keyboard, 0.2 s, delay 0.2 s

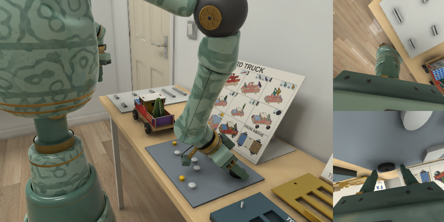R 206 425 586, 69 71 16, -24 2 97, 63. L -310 306 1103, -2 100 1, 94 2 -35, 0. Base. Camera 450, 0 39 92, 100 0 0

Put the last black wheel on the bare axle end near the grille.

R> f1 x40
